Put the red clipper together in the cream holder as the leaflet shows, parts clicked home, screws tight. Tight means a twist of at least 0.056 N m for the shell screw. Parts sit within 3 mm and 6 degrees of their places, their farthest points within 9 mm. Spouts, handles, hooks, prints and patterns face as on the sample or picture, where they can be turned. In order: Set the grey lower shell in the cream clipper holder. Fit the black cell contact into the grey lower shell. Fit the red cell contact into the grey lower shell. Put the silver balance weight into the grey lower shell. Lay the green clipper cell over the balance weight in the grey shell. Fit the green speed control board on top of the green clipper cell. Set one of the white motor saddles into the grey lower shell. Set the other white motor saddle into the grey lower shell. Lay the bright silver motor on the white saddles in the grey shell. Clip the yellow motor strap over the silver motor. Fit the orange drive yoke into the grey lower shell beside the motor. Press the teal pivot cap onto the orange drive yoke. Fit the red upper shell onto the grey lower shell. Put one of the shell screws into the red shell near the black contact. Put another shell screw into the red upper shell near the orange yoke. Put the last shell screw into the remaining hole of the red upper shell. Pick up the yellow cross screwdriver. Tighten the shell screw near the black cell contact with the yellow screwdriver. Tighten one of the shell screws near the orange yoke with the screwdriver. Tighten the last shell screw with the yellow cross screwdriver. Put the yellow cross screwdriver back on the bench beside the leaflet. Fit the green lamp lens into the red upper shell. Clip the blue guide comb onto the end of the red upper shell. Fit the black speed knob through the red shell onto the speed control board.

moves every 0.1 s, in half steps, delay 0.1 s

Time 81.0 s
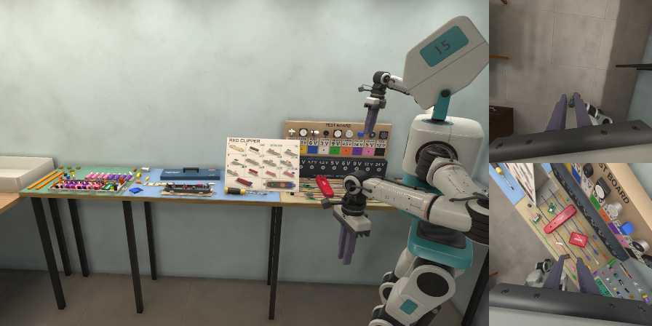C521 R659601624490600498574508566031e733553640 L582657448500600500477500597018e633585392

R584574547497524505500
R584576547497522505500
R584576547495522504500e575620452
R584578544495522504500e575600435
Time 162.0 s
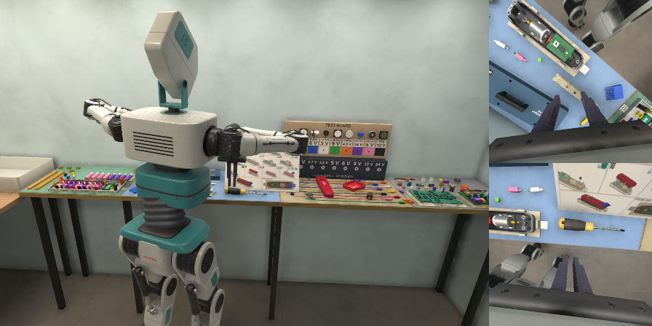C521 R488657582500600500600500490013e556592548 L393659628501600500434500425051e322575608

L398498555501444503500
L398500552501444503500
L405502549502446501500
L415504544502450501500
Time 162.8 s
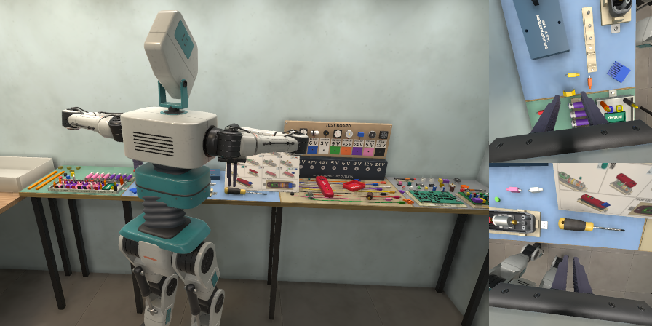C521 R488657582500600500600500490013e556592548 L356662646500600499498499400051e308582590

L499520502
hold
hold
hold
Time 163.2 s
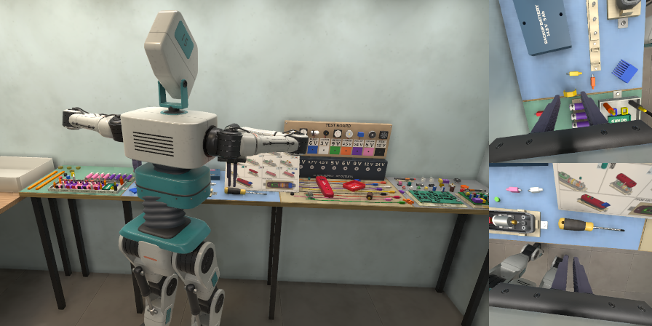C521 R488657582500600500600500490013e556592548 L355667647500600500500500400051e308582590

hold
L502512501
L503524499500502500500
L503530499
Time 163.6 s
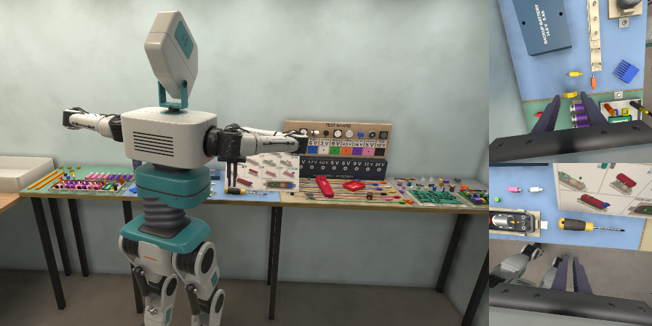C521 R488657582500600500600500490013e556592548 L355669647500600500500500400051e309582590

L502530501
L500528500
L500524500
L500512500
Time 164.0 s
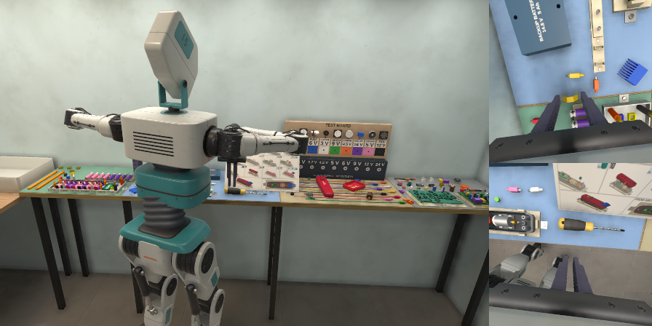C521 R488657582500600500600500490013e556592548 L355674647500600500499500400051e310583592

hold
L500500500500500500460
L500500500500500500460
L500500500500500500460
hold
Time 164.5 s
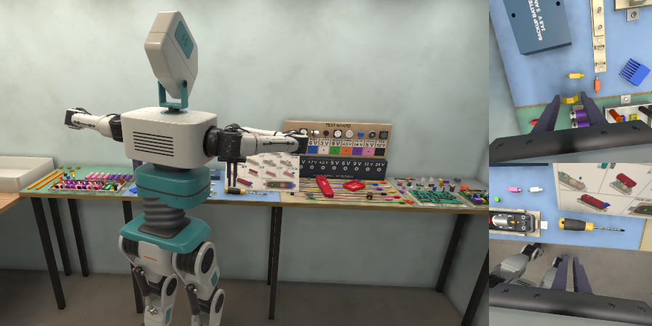C521 R488657582500600500600500490013e556592548 L355676647500600500499500400051e310583593

hold
L500500500500500500464
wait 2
L500484500
L500466500
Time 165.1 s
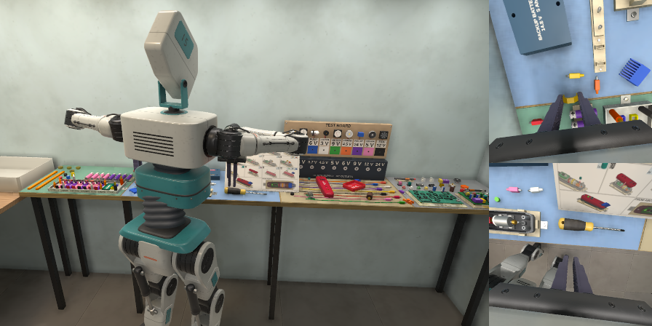C521 R489657582500600500600500490013e556592548 L355676647500600500499500400036e310583593

L501442498
L507426497
L529430486
L555444472
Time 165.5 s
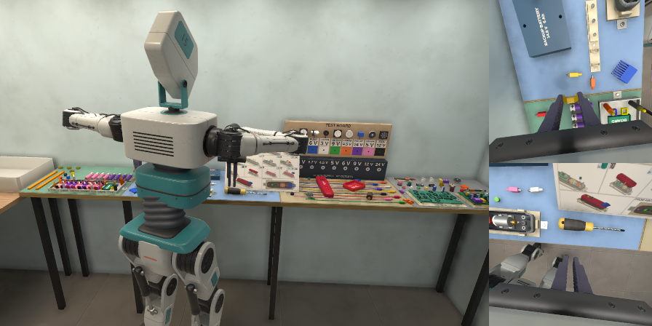C521 R488657582500600500600500490013e556592548 L356664647500600501499501400036e308582590

Re499500502 L583470459e517482528
L599492448498502499500e529476543
L609498445
L611502442
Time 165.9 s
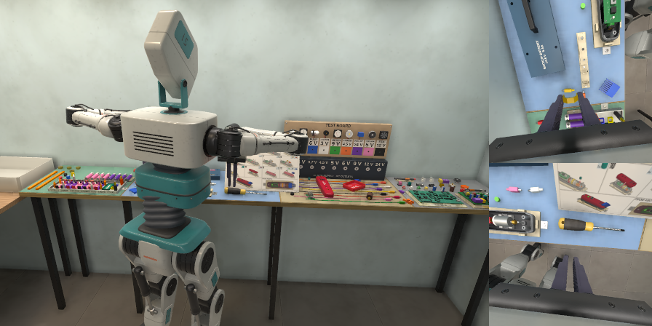C521 R488657582500600500600500490013e556592548 L370656640499600501499501400036e312579596

L611502442
L611502442498502499500e575468574
L610500443
L612500445
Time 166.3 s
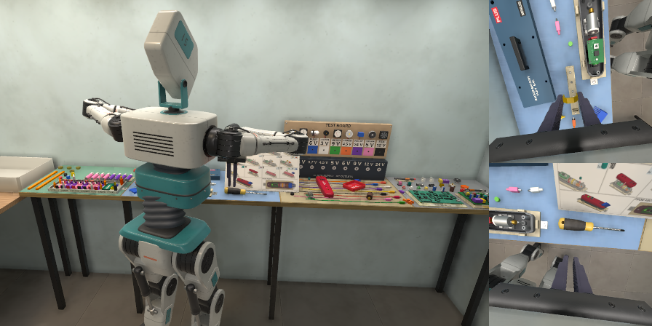C521 R488657582500600500600500490013e556592548 L394656627499600500498500400036e326573611

L613500443
L610500443
L606500446e622486541
L598504450
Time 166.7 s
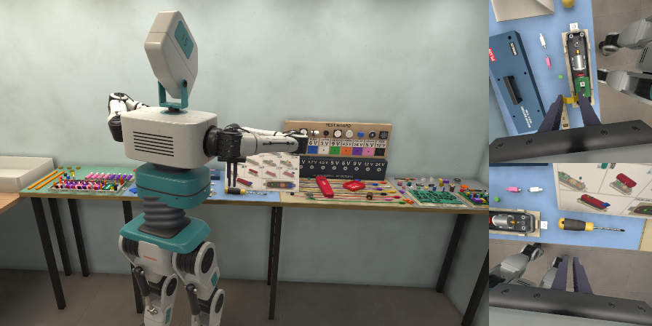C521 R488657582500600500600500490013e556592548 L421656613499600500497500400036e351569626

L572514464501502498500
L545526479
L522530493
L507528497
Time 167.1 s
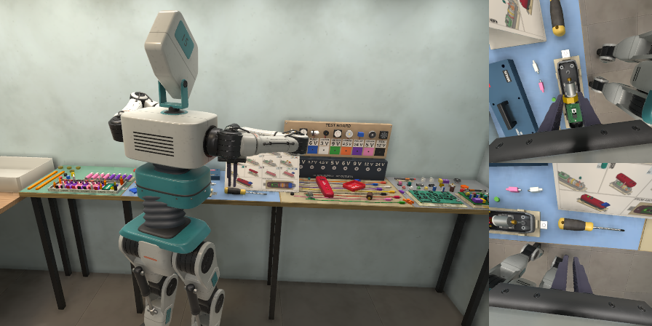C521 R489657582500600500600500490013e556592548 L437659605499600501496501400036e371569630

L501518498
hold
L499500502
hold
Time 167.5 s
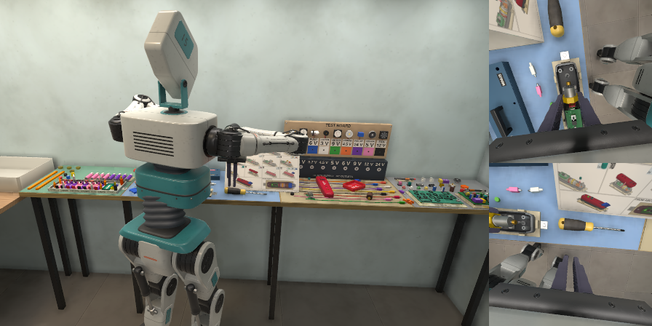C521 R489657582500600500600500490013e556592548 L438663604499600501497501400036e373572631

hold
hold
hold
L500510500
L502518501498498499500
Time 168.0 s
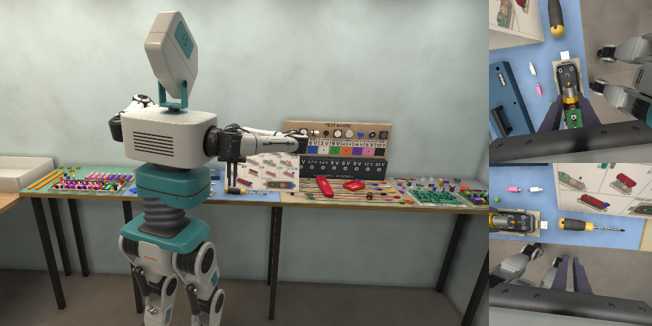C521 R489657582500600500600500490013e556592548 L438663605499600501496501400036e373572631

L502522501
L500522500
L500522500
L500522500
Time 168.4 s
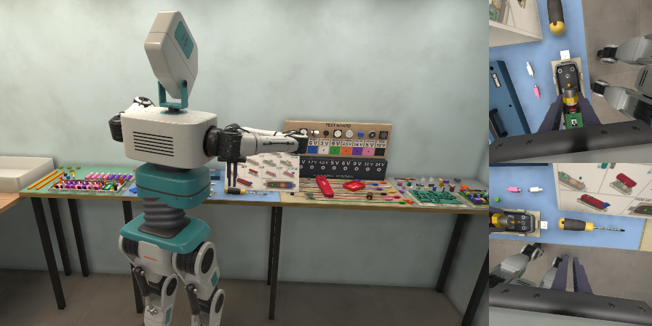C521 R488657582500600500600500490013e556592548 L438668605500600500497500400036e373574631

L500520500
L500518500
L500518500
hold
